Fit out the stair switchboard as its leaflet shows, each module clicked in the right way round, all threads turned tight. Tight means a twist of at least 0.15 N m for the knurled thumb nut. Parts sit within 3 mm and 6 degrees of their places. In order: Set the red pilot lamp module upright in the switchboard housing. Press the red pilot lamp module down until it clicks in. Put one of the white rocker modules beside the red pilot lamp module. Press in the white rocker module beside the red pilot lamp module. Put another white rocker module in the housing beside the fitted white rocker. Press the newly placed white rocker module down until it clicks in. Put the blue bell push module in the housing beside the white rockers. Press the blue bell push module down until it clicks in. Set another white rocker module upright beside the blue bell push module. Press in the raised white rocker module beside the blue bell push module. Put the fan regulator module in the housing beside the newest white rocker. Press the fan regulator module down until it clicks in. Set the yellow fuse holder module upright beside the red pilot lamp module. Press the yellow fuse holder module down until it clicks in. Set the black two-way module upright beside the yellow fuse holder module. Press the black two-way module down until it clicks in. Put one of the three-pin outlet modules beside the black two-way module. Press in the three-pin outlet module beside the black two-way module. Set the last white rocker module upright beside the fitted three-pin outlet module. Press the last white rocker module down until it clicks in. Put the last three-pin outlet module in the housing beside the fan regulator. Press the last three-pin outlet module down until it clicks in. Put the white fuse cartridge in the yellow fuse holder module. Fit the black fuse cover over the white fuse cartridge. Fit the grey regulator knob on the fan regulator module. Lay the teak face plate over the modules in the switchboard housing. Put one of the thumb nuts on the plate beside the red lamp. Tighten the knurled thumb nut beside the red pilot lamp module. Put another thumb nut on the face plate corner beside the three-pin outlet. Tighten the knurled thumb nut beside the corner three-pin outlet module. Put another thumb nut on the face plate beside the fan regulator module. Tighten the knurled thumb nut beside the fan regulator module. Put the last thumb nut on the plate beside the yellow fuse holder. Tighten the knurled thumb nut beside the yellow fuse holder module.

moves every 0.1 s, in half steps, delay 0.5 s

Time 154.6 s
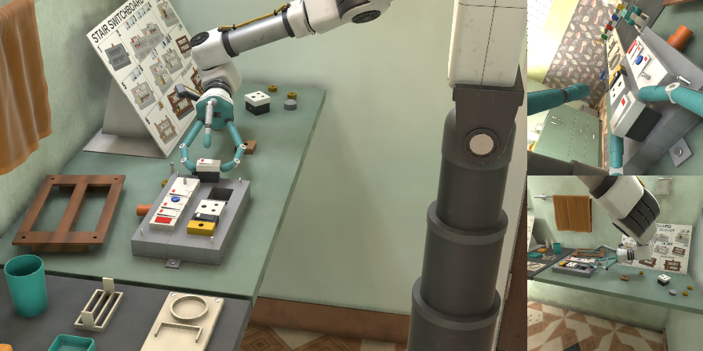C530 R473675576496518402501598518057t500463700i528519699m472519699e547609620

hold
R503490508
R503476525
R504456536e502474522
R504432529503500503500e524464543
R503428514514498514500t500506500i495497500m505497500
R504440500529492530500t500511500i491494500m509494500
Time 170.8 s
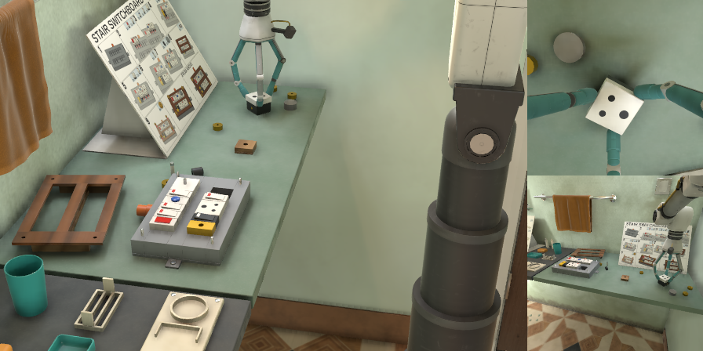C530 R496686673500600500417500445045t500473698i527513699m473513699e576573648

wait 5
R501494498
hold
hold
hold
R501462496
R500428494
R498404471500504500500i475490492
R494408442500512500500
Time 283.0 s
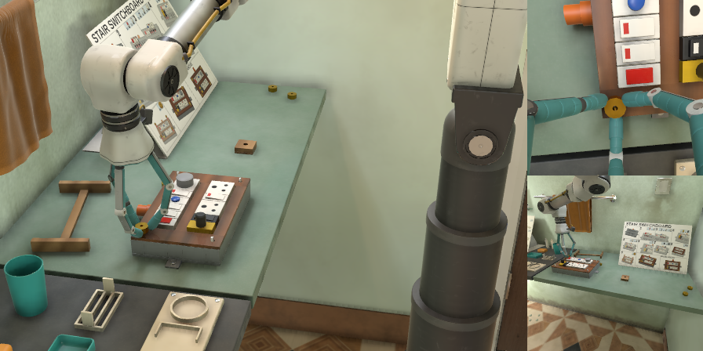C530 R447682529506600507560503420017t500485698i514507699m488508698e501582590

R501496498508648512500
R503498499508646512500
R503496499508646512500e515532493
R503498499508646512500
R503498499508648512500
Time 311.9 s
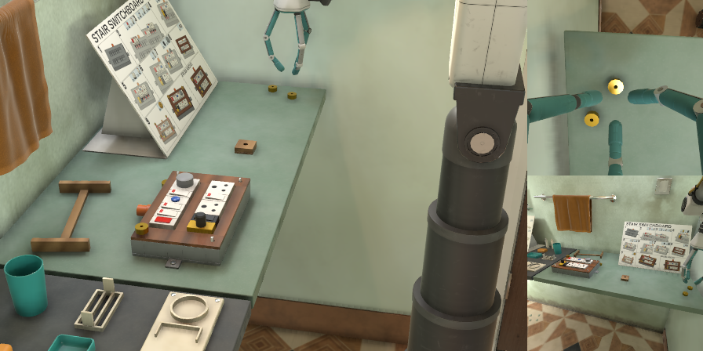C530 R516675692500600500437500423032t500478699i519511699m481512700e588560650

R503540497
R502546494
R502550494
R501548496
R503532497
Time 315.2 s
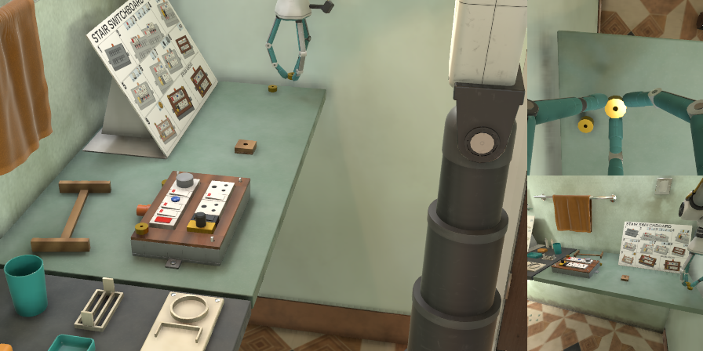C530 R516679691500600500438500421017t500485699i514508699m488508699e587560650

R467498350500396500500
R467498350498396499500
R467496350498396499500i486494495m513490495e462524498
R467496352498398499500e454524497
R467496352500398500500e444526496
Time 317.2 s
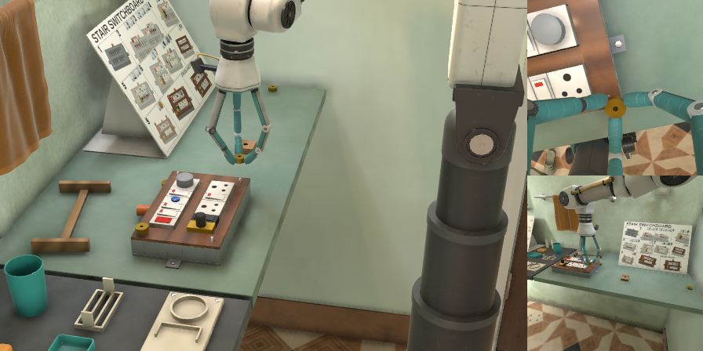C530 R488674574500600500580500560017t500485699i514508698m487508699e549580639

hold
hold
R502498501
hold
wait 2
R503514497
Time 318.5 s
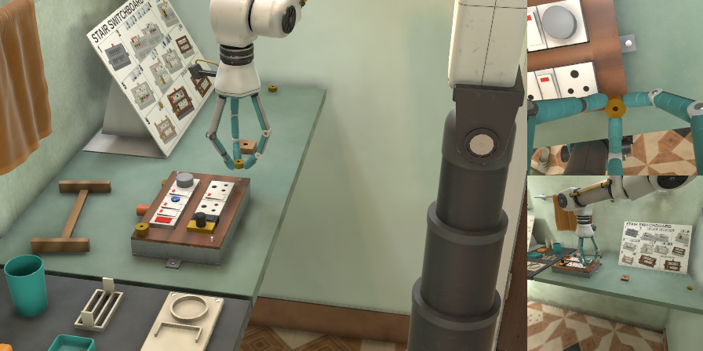C530 R488676572500600499578501562017t500485699i514508698m487508699e548581638

hold
hold
hold
R501498498500546500500e504500501
R501498498500594500500i487493495m513491495
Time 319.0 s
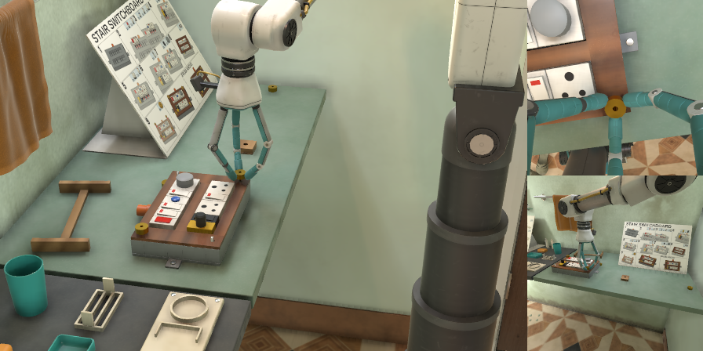C530 R488681572500600499578501562017t500485699i514508698m487508699e548583637

R501498498500628500500
R501498498500640500500
R501498498500642500500t500511496i485493494m514489494
R503498499500642500500t500513496i482492494m516488493
R503498499500642500500t500514495i481491492m518487492
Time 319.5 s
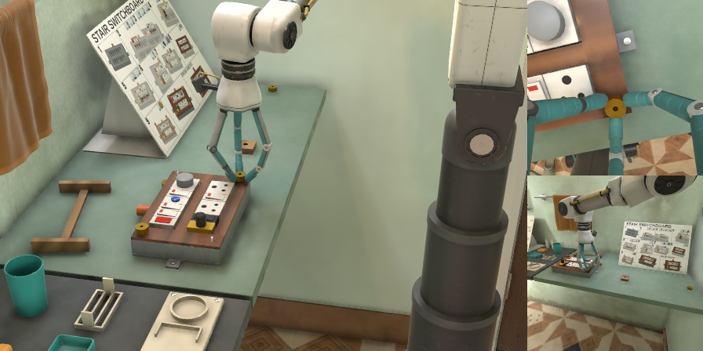C530 R488682572500600499586500551017t500485699i514507698m488508699e548584637

R503498499500644500500
R503498499500644500500
R503498499500642500500
R501498496500642500500e515524493
R501498496500642500500
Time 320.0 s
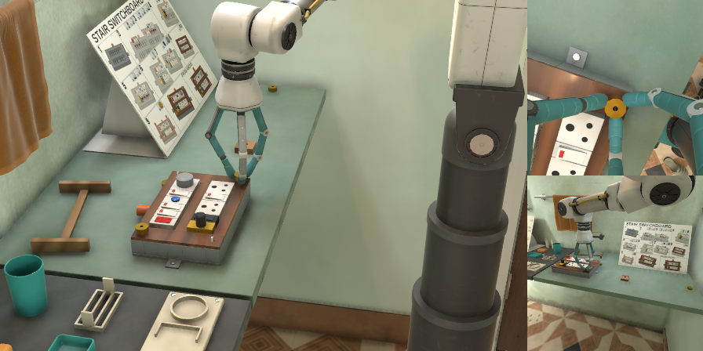C530 R488682572500600500588500452017t500485699i514507698m488508699e551589636

R503498497500642500500
R503498499500642500500
R503498499500644500500
R503498497500644500500
R501498496500644500500
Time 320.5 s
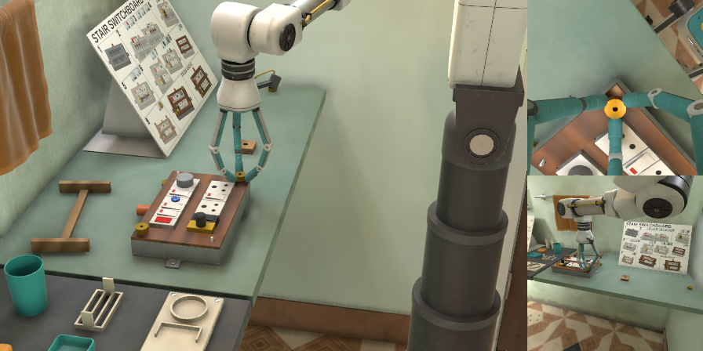C530 R488682572500600500501500400017t500485698i513507698m488508699e554596634

R501498496500642500500
R501498496499642502500e524532481
R501498496499642502500
R501496498499642502500
R501498496500642500500
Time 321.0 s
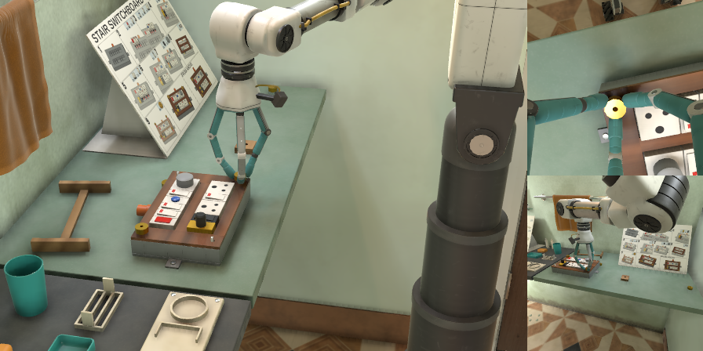C530 R488682572500600500413500451017t500485698i513508698m487508699e558603630

R501498498500642500500
R501498496500642500500
R501496498500644500500e528548455
R501496498500636500500t500510497i486494495m514490494
R503496499502596501500t500503499i495498498m505496498
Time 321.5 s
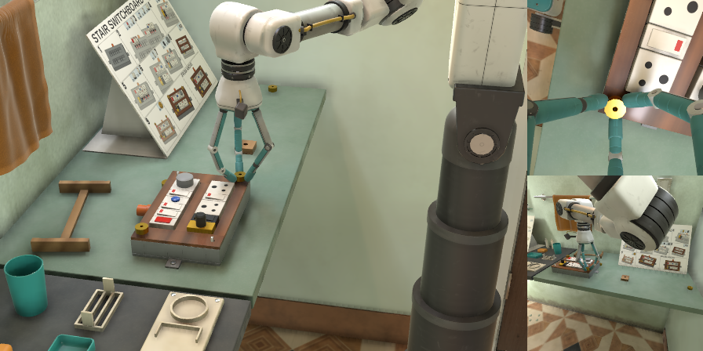C530 R488682572500600500410500543017t500485698i513507698m487508699e563611625

R503494499502542501500t500499500i501500500m499500500
R501492498502470501500t500499500i501501500m499501500
R501490498502412501500t500498500i501501500m498501500
R501490498502378501500t500498500i501501500m498501500
R501492498500364500500e478442558
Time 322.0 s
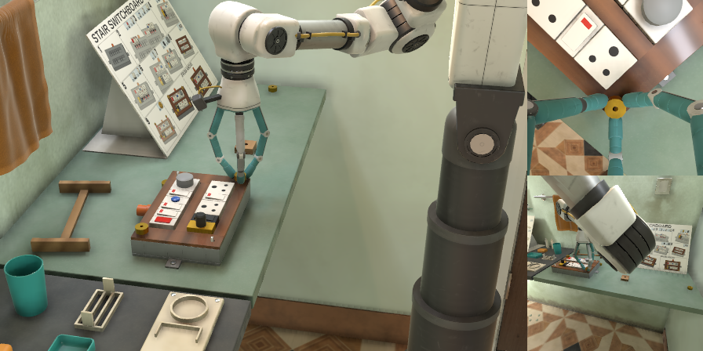C530 R488682572500600499502501600017t500485698i513508698m488508699e568622615

R503494497500360500500t500499500m497501500e477442553
R503496499500360500500t500498500i501501500
R503498497500360500500i502501501m498501500
R501498498501360498500t500498501
R501498498501360498500
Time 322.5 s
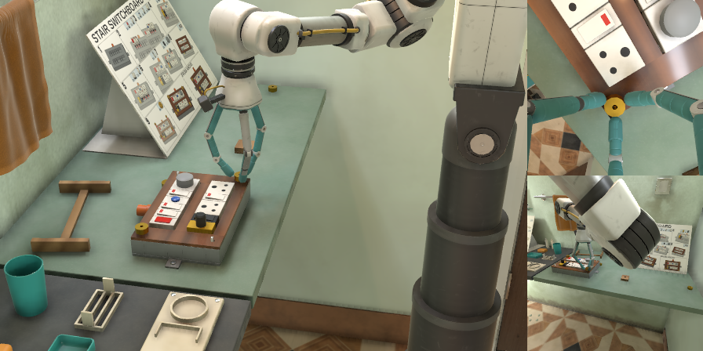C530 R488681572500600501463499593023t500482699i516509698m485509699e566620617

R501498498501360498500
R501498498500360500500
R501496496500360500500
R503496497500360500500
R501498498501360498500
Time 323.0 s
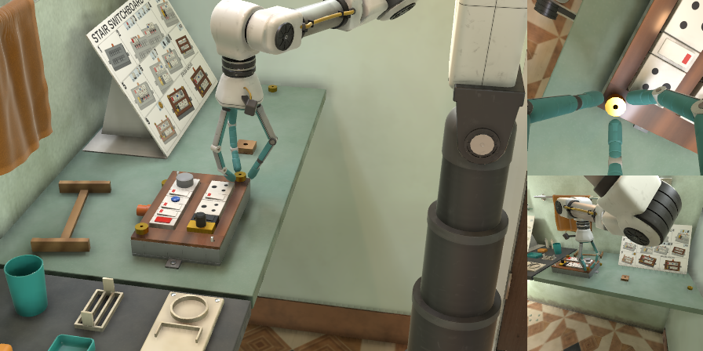C530 R488681572499600501401499514029t500479699i518510699m482510699e562609626

R503498499501360498500
R501498496500360500500
R501498498500360500500
R501498496500360500500
R501498498500360500500e484462515
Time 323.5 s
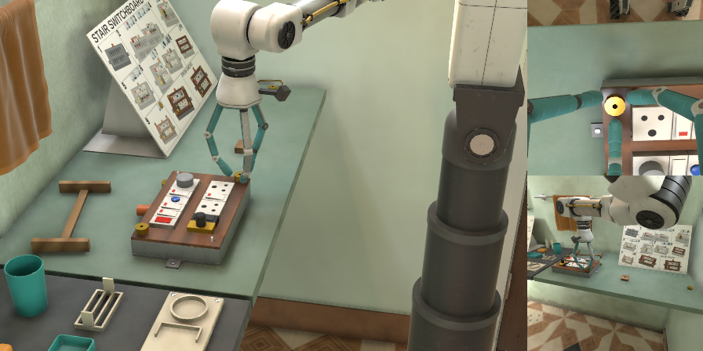C530 R488681572499600500438500421029t500479700i518510699m482511699e558601631

R501498496500360500500
R503496499502360501500
R503496497502360501500
R503498499499360504500
R502500501495360509500
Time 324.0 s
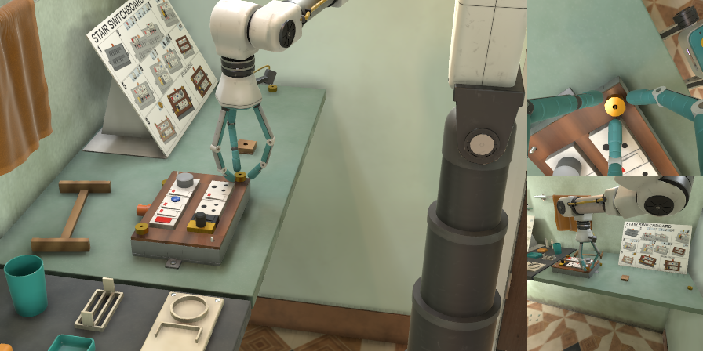C530 R488681572500600500537500407029t500479700i518510699m482511699e554594634

R503502503493360512500
R504502501493368512500t500503500i498499500m502499500
R504502501496408511500t500505500i496498500m504498500
R503504499498452506500t500505500i496498500
Rt500504500i496498500m504498500
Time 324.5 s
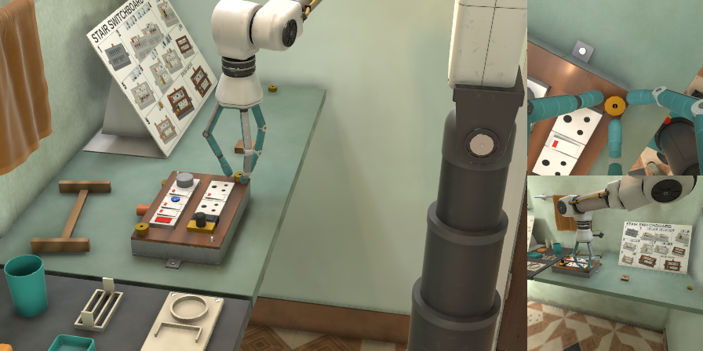C530 R488681572499600499599501486029t500479700i518510699m482511699e550588636

Rt500504498i496497498m505497498
Rt500510496i488493495m512493495
R501500498500500500500t500516494i481489492m519489492
Rt500517494m519489492
R501498496
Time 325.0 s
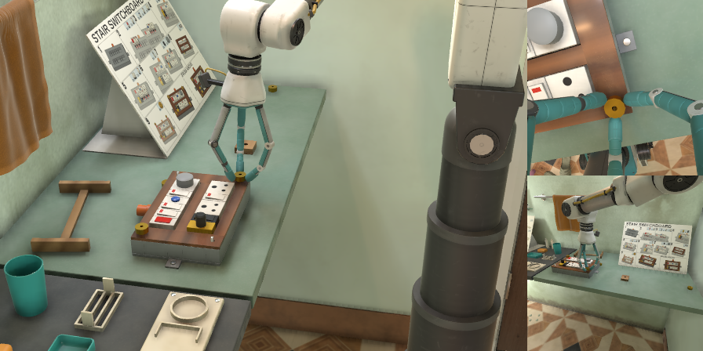C530 R488682573495600493584508554021t500483700i515509699m485509700e553583640

Rm518488492
Rt500510497i490492496m512491495
hold
R502498494
Ri489493496
hold
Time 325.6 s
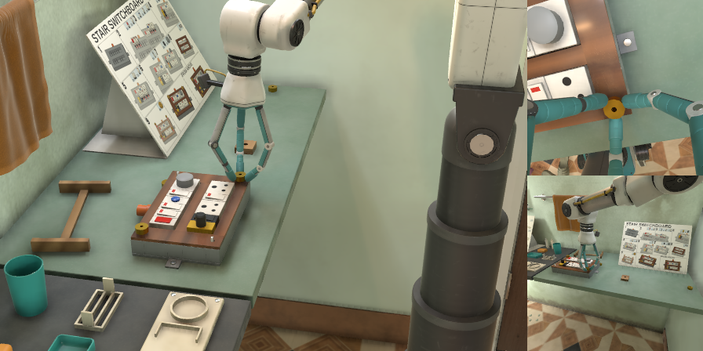C530 R488682573495600493583508555017t500485699i512508698m487509699e553583640

Rt500512496i485491494m514490494
Rt500514495i483490493m516489493
Rt500515495i481489492m518487492
R501498496498524499500i482488492
R501498496495568496500
R501498496494608493500
R501498496493632491500
R501498498494640489500i480491492m515487493e514518497
R501498498494640489500
R501498498493640491500
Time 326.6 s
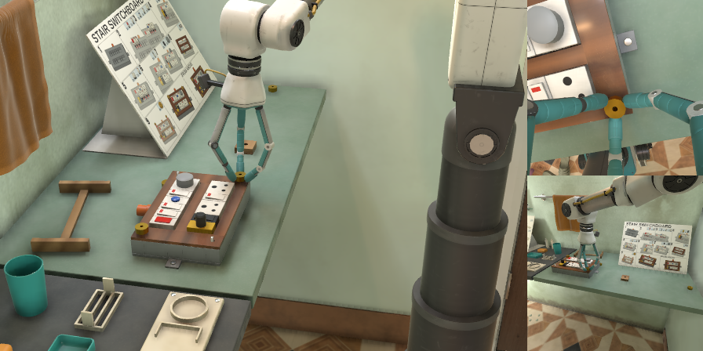C530 R488682572495600493585508552017t500485698i513508699m487508698e553583639

R501498498493640491500
R501498496493640491500i479492492m515486492
R501498496491640490500
R501498496491640490500
R501498496491640490500
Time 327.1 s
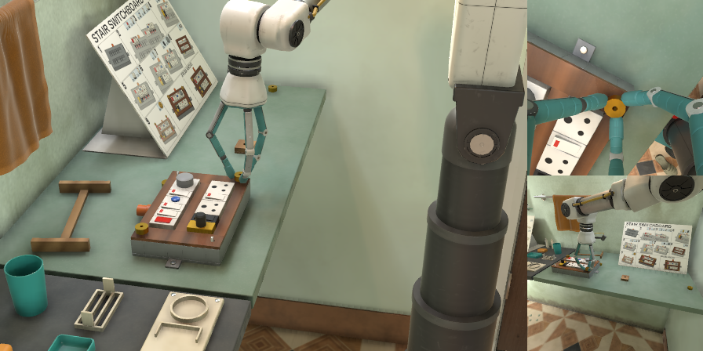C530 R488682572495600493593502465017t500485698i514506698m488508698e556587638

R501498496493638491500e517520494
R501498496493638491500
R501498496493640491500i481491492m518488492
R501498498491640490500
R501498498491640490500
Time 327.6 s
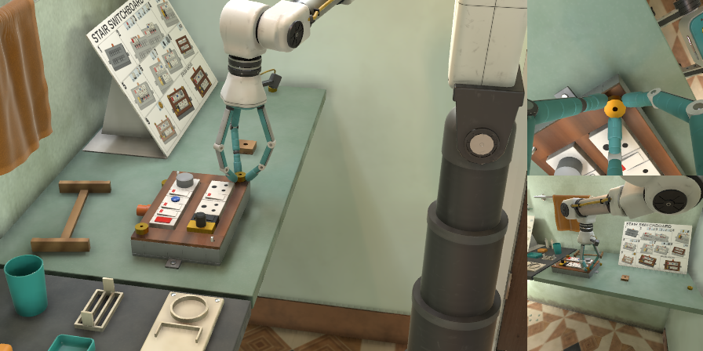C530 R488682572495600493516494402017t500485698i513507699m487507699e559593637

R501498498491640490500
R501498496493640491500
R501498496493640491500
R501498496493640491500e520532482
R501498498493640491500
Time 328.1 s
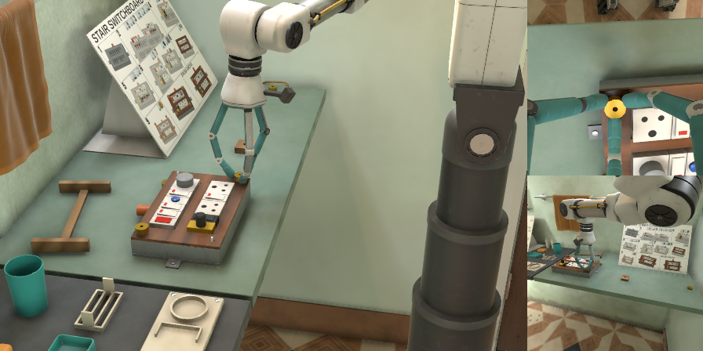C530 R488682572495600493423491437017t500485698i513507699m487507699e563599634

R501498498491640490500
R501498498491640490500
R501498496493640491500
R501498496493638491500
R503496497495614492500t500507498i490495497m509494497
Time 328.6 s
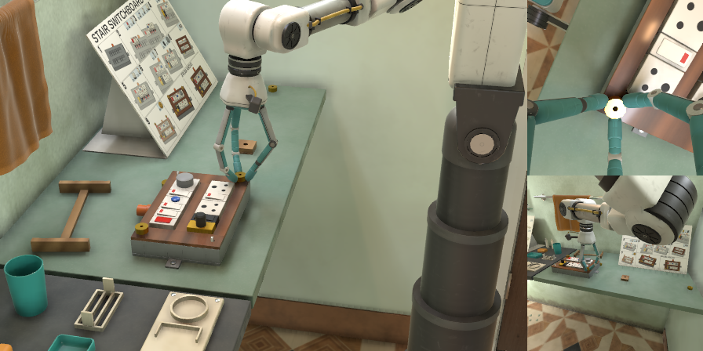C530 R488682572495600493407498536017t500485698i513508699m487507698e567607629

R503494499498570495500t500499500i500500501m501500500
R501492498500506500500i501500500m499500500e502492507
R501490498504440506500t500499500i500501499m498500500
R501490498505394508500t500498500i501501499m498500500
R501492496507370509500m499501500
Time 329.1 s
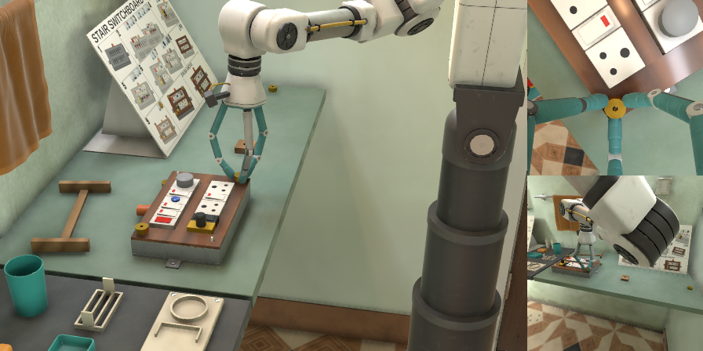C530 R488682572495600492484507598017t500485698i513508699m487507698e571617622

R501494498507364509500i501501500
R503496499507362509500t500499500i502501500m499501500
R503498499507362509500t500499500
R503498499507362509500t500498500m499501500
R501498496507362509500m499501500
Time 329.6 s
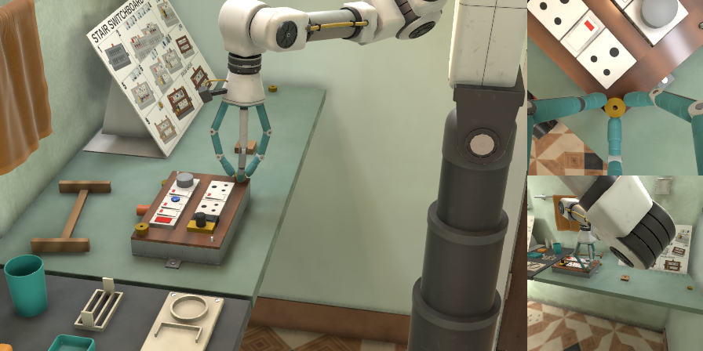C530 R488681572494600493492507599022t500483699i515509699m484508699e571616622

R501498498506362511500t500498501i501501501m498501501
R501498496507362509500e486456527
R503498499507364509500
R501496498507364509500
R501498498507362509500
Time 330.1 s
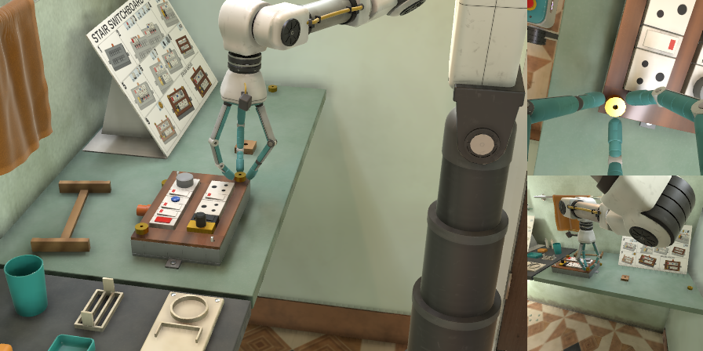C530 R488681572495600493411499545026t500481699i517510699m483510699e567607630

R501498498506362511500
R501498496506362511500
R503498499508362512500
R503498497509362510500
R501496498509362510500
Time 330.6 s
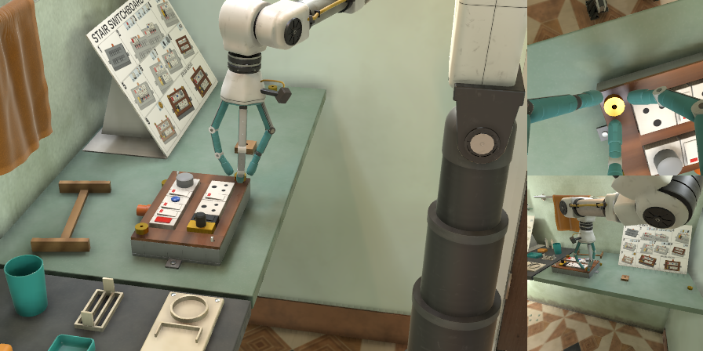C530 R488681572495600493421492439030t500478700i518511700m481511700e563599634

R501496496507362509500
R501498496507362509500
R503498497507362509500
R501498498508362512500
R501500498508362512500
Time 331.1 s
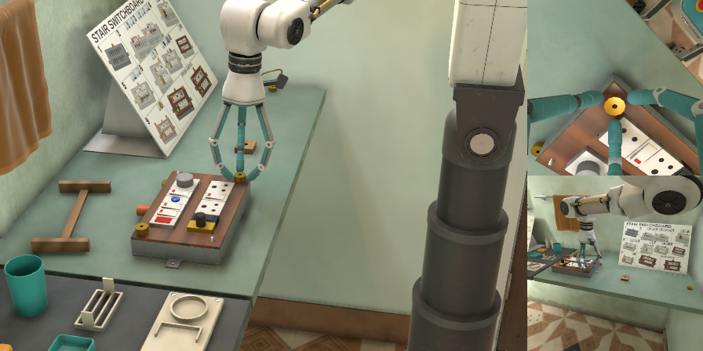C530 R488681572494600493503493400030t500478700i518511700m481511700e560593637

R501502498509362510500e488470510
R501502498507362509500
R501502498505388508500t500505500i495497500m505497500
R503504499504432506500
R503504499501470503500t500505500i495497500m505497500
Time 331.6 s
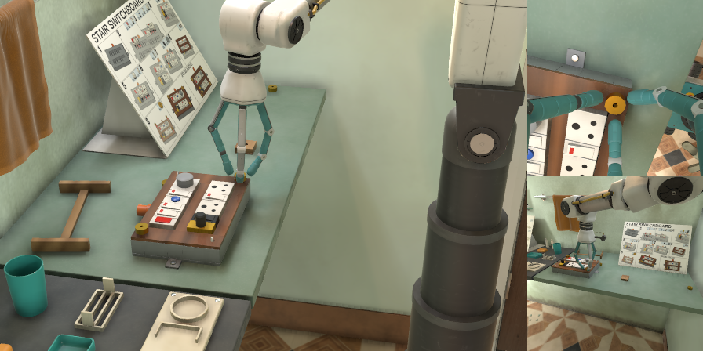C530 R488681572495600493592502460030t500478700i518511700m481511700e557588638

Rt500502499i497498499m503498499
Rt500507497i491495496m509495496
Rt500511496i486491494m514492494
Ri486491494m514492494
hold
